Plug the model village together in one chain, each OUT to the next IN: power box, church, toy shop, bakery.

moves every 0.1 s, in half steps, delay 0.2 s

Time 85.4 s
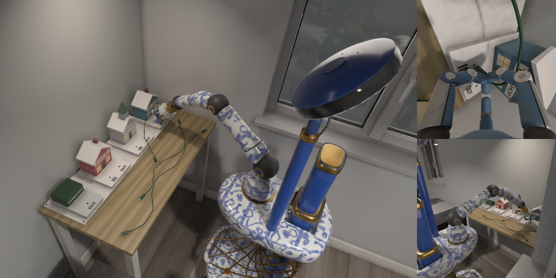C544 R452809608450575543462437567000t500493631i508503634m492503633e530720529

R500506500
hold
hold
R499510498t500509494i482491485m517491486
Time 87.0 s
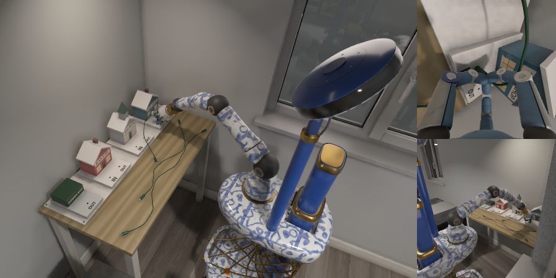C544 R452812608450575543462436567000t500494631i508504634m492504633e530721530

hold
R501504497t500509492i480489482m519489483
R501500497t500499498i492496491m507496492
R501498497t500488501i506504497m493504498
R503496497t500485503i512507499m488508500
R509486492t500486503i514509501m487509501
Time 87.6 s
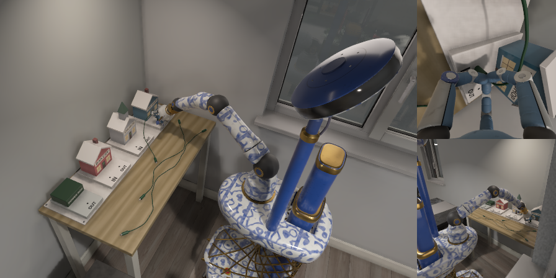C544 R452812608450575543462437567002t500491630i508504632m492504631e530721530

R516478487t500493501i509506502m491505502
R522468480i503502500m497502500
R528460468497500497500
R529458457484502489500
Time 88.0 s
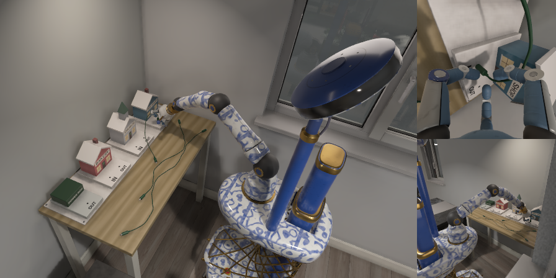C544 R455807605450575543462436567030t500478633i520512633m480512633e533715528

R527460447473504483500
R526464439469506479500
R525470432468506477500
R522476430468506477500
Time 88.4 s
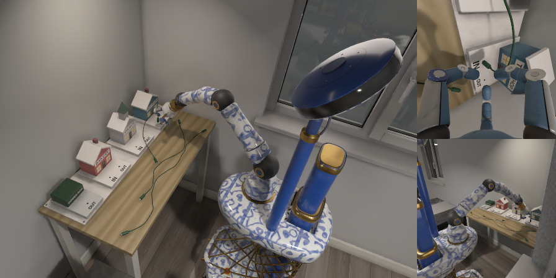C544 R461800596457584533458449575030t500477633i520511632m480512632e533706519

R518484427468506477500
R515490424468506477500
R514498422467506475500
R510504424467506475500
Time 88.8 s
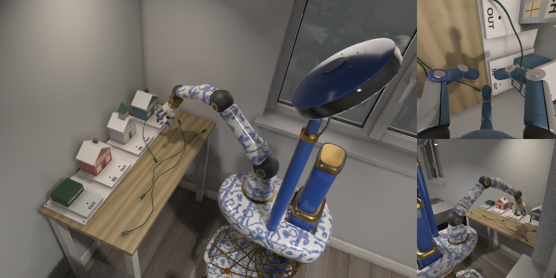C544 R466795580472595514455474586030t500477633i520511632m480512632e531703513

R510508424468506477500
R508512422468504477500
R507518425468504477500
R504528429466506478500
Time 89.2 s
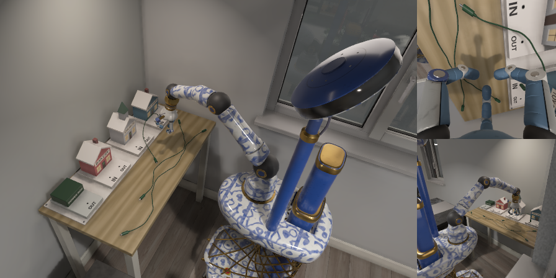C544 R469796562489599492457502590030t500477633i520511632m480512632e528706512

R501532432466506478500
R499538437468504477500
R498542444469504479500
R497542458472504481500
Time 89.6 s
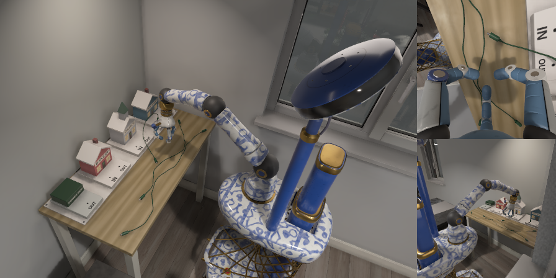C544 R470803545507594467464533587030t500477633i520511632m480512632e522715514

R496540471476504484500
R497534482482504488500
R498524490488502492500
R499512494494502496500
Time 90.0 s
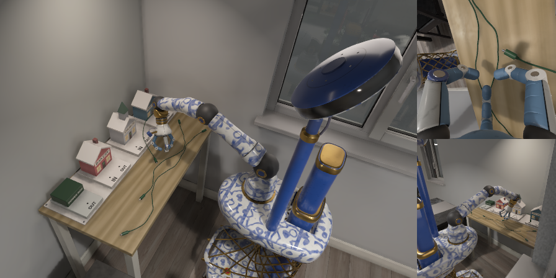C544 R469811537516585450472552580030t500477633i520511632m480512632e518729519

R499504498
hold
hold
B503500500
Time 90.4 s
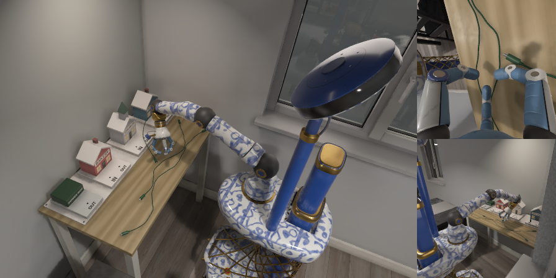C544 R469813536517584448473555579030t500477633i520511632m480512632e517732520

B510501500
B519502500
R498502501 B527502500
B529503500
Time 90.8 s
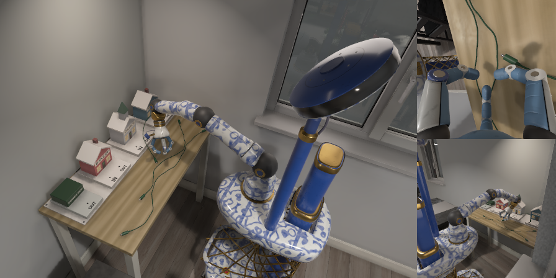C544 R464813538517584448473555579030t500477633i520511632m480512632e513732522

B526503500
B518502500
B509500500
hold
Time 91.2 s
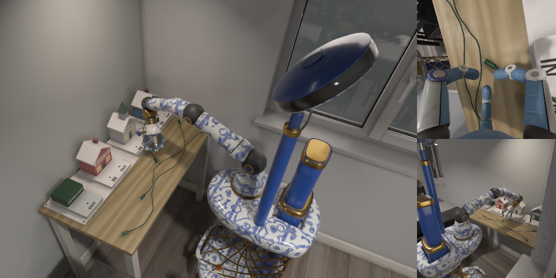C544 R455813542517584448473555579030t500477633i520511632m480512632e503732526

hold
hold
hold
R503502497507504501500
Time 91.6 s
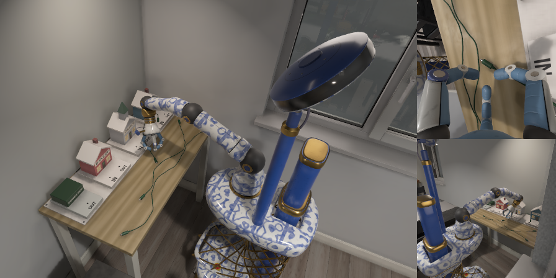C544 R455813543517584448473555579030t500477633i520511632m480512632e503732526

R504502494514510503500
R504504489520514502500
R505506487525516502500
R507506486528516503500
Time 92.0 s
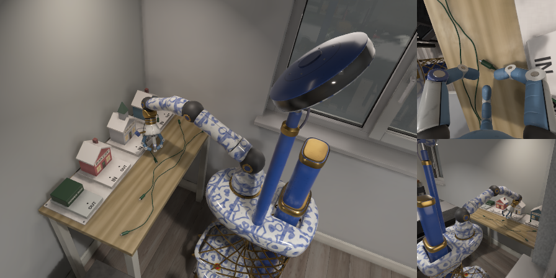C544 R456814541513588455478547585030t500477633i520511632m480512632e503724522

R507506486528516505500
R505506487528518505500
R505506487528518503500
R505506487528516503500
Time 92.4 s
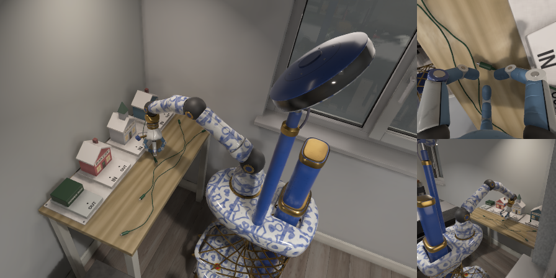C544 R457816539506596473489528595030t500477633i520511632m480512632e505712511

R505506487528516503500
R505504487525516502500
R504504489520514502500
R503504492516510502500
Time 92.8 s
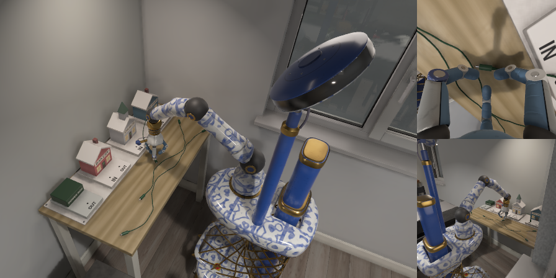C544 R458818536501600493502507600030t500477633i520511632m480512632e506706500

R502504495512506502500
R500502496
hold
hold
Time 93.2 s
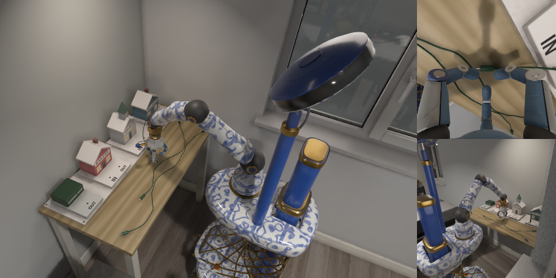C544 R458819535500600500506500600030t500477633i520511632m480512632e507704495

R501514502500498500500
R501528502
R501532502500498500500
R500530500500496500500
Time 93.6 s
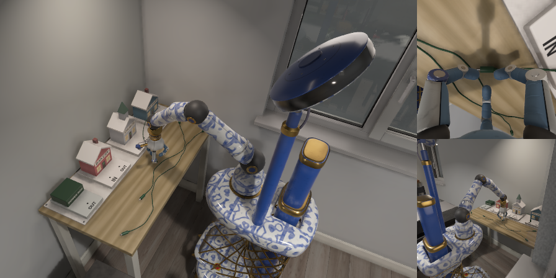C544 R458822536500600500506500600030t500477633i520511632m480512632e506706496

R502522499
R502516499
R500508500
Ri500500501
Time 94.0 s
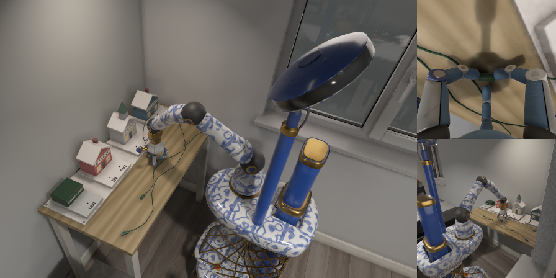C544 R459827536500600500504500600029t500477633i520511632m480512632e504708497

hold
hold
Rm504497500
Rm509495501
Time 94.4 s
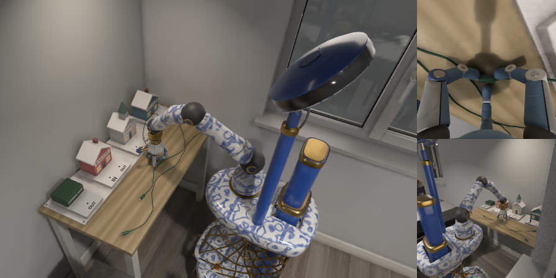C544 R459827536500600500504500600030t500477633i520511633m480512632e504709497

Rt500502499i497499499m501499499
Rt500503498i496498498m500500498
hold
Rt500504499i496497498m500500499
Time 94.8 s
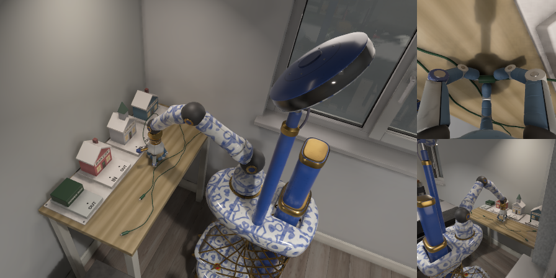C544 R459827536500600500504500600025t500478632i519511632m484509632e504709497

Ri497497499
hold
R502500499500506500500m501499500
R507500497500518500500t500501500i499499500
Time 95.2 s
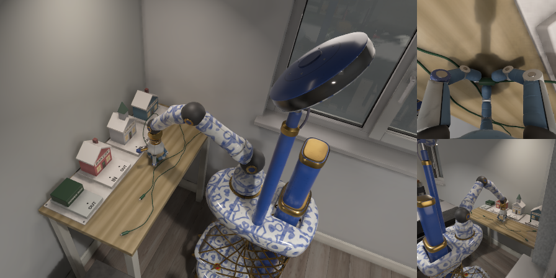C544 R459827536500600500504500600020t500482631i515509631m484510631e504709497

R511500495500528500500m502499500
R513498494500530500500t500501500i498500500
R513498494500530500500t500502499i498499499m502499499
R513500494500532500500i497499499m503498499
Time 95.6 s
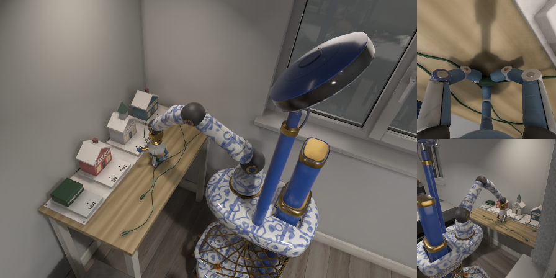C544 R461827535500600500521500598019t500482632i515508631m485509631e504708495

R511500495500530500500t500502499m503498498
R511500495500530500500t500503499i497498498m504497498
R511500495500530500500
R511500495500530500500i497499499
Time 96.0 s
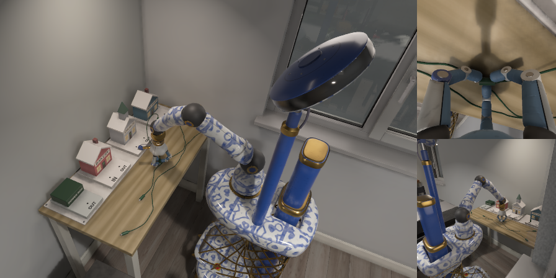C544 R463827534500600500543500590017t500483631i514507631m485509631e504707493

R514500496500532500500t500503499
R513500494500530500500
R509500496500524500500i497499499
R506500498500512500500t500503499
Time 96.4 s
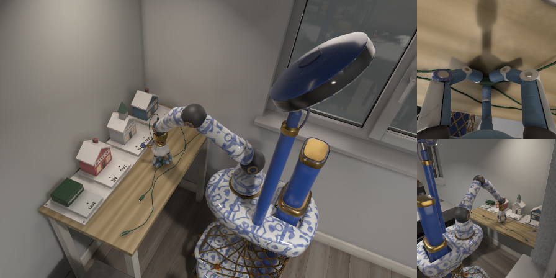C544 R466827533500600500563500578016t500484632i513507631m486509631e504706490

R502500499
hold
hold
Rm504497499
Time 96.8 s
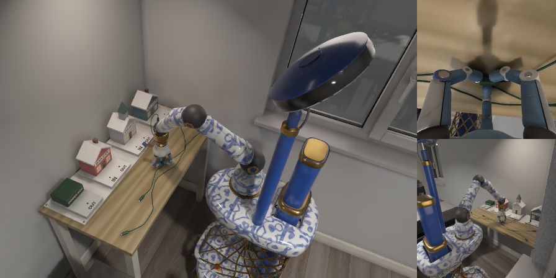C544 R466827532500600500567500574015t500484632i513506631m486509631e504706490

Rt500499499i501502500m500499500
Rt500495500i505504501m496501501
Rt500493501i507505501m495502501
Rt500494501m495502501
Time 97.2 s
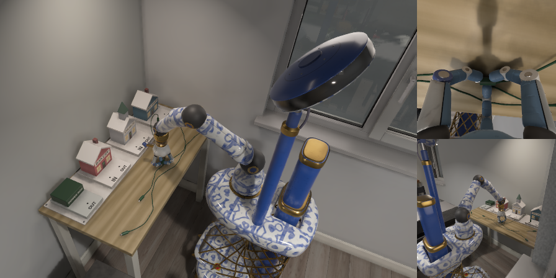C544 R466827532500600500567500574018t500483632i514507631m485509632e504706490

Ri503502501m495502501
Rt500499500m496502501
hold
hold
